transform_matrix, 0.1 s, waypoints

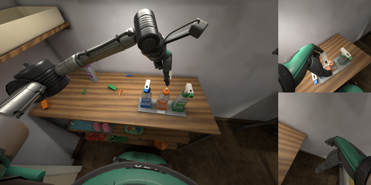R 489 -498 351, 0 0 -100, 99 -17 0, 96, tips 15 -12 123, 21 106 124, 4 106 125, -13 107 122, -28 104 102. L 433 -79 285, -14 -32 -94, -98 20 7, 51, tips 15 -3 125, 15 -92 127, 6 -45 63, -10 -43 55, -22 -42 51. Base. Camera 126 9 546, 62 8 -78, 11 -99 -1
right matrix: 0.172 0.985 -0.002 0.489 0.985 -0.172 0.001 -0.498 0.001 -0.003 -1.000 0.351; gripper: 0.096; thumb: 0.015 -0.012 0.123; index: 0.021 0.106 0.124; middle: 0.004 0.106 0.125; ring: -0.013 0.107 0.122; little: -0.028 0.104 0.102
left matrix: -0.168 -0.976 -0.136 0.433 -0.925 0.204 -0.319 -0.079 0.340 0.072 -0.938 0.285; gripper: 0.051; thumb: 0.015 -0.003 0.125; index: 0.015 -0.092 0.127; middle: 0.006 -0.045 0.063; ring: -0.010 -0.043 0.055; little: -0.022 -0.042 0.051
base: 0.000 0.000 0.000

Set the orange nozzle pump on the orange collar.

right matrix: 0.173 0.985 0.000 0.490 0.985 -0.173 0.000 -0.498 0.000 0.000 -1.000 0.350
left matrix: -0.156 -0.985 -0.071 0.431 -0.918 0.171 -0.358 -0.089 0.365 0.010 -0.931 0.245; gripper: 0.035; thumb: 0.016 -0.019 0.125; index: 0.015 -0.079 0.128; middle: 0.006 -0.045 0.062; ring: -0.011 -0.044 0.055
